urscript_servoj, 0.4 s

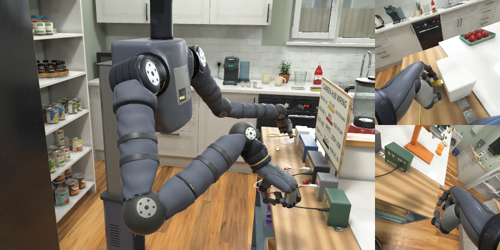R joints 21 38 -39 130 16 -92 51, 448 -165 139, 0 0 -100, 100 0 0, 4, tips 18 33 106, 18 61 108, 6 43 74, -10 40 66, -22 39 59. L joints 15 42 16 54 1 -51 85, 473 759 32, 41 10 -91, 14 -99 -4, 3, tips 13 -35 106, 18 -60 109, 7 -45 63, -10 -43 55, -22 -42 51. Torso joints 874. Base. Camera 451 -963 607, -30 91 -30, 95 32 1
servoj([0.3685, 0.6618, -0.6874, 2.2623, 0.2846, -1.6047, 0.8937]) # right
rq_move(245) # right
set_thumb([0.018, 0.033, 0.106]) # right
set_index([0.018, 0.061, 0.108]) # right
set_middle([0.006, 0.043, 0.074]) # right
set_ring([-0.010, 0.040, 0.066]) # right
set_little([-0.022, 0.039, 0.059]) # right
servoj([0.2591, 0.7416, 0.2741, 0.9379, 0.0177, -0.8881, 1.4827]) # left
rq_move(248) # left
set_thumb([0.013, -0.035, 0.106]) # left
set_index([0.018, -0.060, 0.109]) # left
set_middle([0.007, -0.045, 0.063]) # left
set_ring([-0.010, -0.043, 0.055]) # left
set_little([-0.022, -0.042, 0.051]) # left
set_torso([0.874])
set_base([0.000, 0.000, 0.0000])

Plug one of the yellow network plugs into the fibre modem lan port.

servoj([0.3714, 0.6608, -0.6860, 2.2517, 0.2893, -1.5988, 0.8898]) # right
set_little([-0.021, 0.039, 0.059]) # right
servoj([0.2866, 0.7363, 0.2576, 0.9226, 0.0082, -0.8794, 1.4835]) # left
rq_move(255) # left
set_thumb([0.021, -0.060, 0.089]) # left
set_index([0.024, -0.035, 0.089]) # left
set_ring([-0.011, -0.043, 0.056]) # left
set_base([0.000, 0.000, -0.0010])
